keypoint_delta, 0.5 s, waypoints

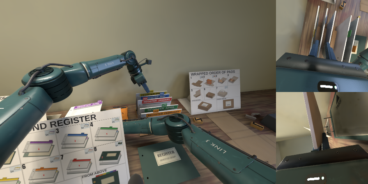R -313 419 367, -92 9 37, 11 99 3, 5. L 54 281 473, 49 87 8, 16 0 -99, 24. Base. Camera 493, 0 54 84, 100 0 0

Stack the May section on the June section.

R501515499500505499498495499 B500500500
